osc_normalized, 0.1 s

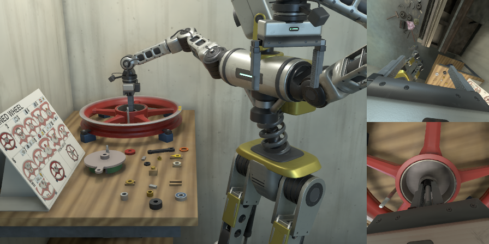R 171 -699 96, 0 0 -100, -57 -82 0, 18. L 340 350 433, 0 0 -100, 89 -46 0, 110. Base. Camera 939 884 616, -52 -79 -32, -83 56 -1

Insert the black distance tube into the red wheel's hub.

[0.000, 0.000, -0.003, 0.000, 0.000, 0.000, 1.00, 0.000, 0.000, 0.000, 0.000, 0.000, 0.000, -1.00, 0.000, 0.000, 0.000]
